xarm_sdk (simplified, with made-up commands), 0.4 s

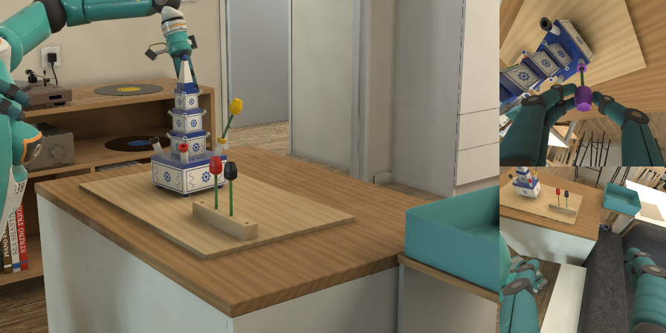R 155 -406 334, 69 31 -66, 56 -79 22, 126, tips 0 -75 146, 12 74 147, -12 74 147. L 530 348 217, 20 -34 -92, 23 93 -29, 18, tips 0 20 145, 12 -17 147, -12 -13 146. Base. Camera 292 -1537 537, 19 95 -26, 98 -20 -2
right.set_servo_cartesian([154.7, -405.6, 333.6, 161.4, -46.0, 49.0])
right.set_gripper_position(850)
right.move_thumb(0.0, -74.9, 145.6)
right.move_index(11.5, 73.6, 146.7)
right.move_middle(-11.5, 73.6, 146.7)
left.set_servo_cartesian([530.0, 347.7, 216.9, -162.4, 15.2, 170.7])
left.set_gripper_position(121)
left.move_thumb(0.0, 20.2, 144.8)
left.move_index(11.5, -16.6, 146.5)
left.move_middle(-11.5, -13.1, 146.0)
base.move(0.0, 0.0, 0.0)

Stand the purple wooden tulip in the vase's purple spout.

right.set_servo_cartesian([154.6, -405.5, 333.7, 161.4, -46.0, 49.0])
left.set_servo_cartesian([528.7, 343.9, 207.7, -162.4, 15.3, 170.7])
left.set_gripper_position(21)
left.move_thumb(0.0, 14.2, 142.8)
left.move_index(11.5, -11.6, 144.5)
left.move_middle(-11.5, -9.2, 145.0)
base.move(-0.1, 0.1, 0.0)
